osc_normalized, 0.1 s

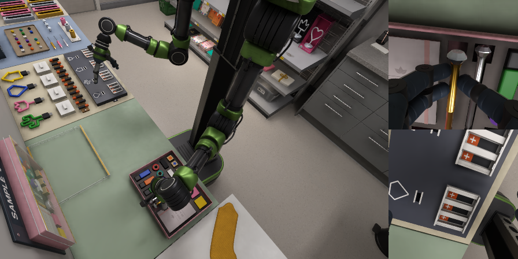R 422 -360 958, 0 0 -100, -87 -50 0, 126, tips 0 -75 146, 12 74 147, -12 74 147. L 474 355 903, -1 7 -100, 9 -99 -7, 6, tips 0 12 145, 12 -10 147, -12 -10 147. Base. Camera 612 554 1730, -43 -41 -80, -83 54 16

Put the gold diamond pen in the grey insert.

[0.000, 0.000, 0.000, 0.000, 0.000, 0.000, -1.00, 0.000, 0.000, 0.000, 0.000, 0.000, 0.000, 0.000, 0.000, 0.000, -0.003, 0.004, -0.027, 0.000, 0.000, 0.000, 1.00, 0.000, 0.000, 0.000, 0.000, 0.000, 0.000, 0.000, 0.000, 0.000, 0.000, 0.000, 0.000]
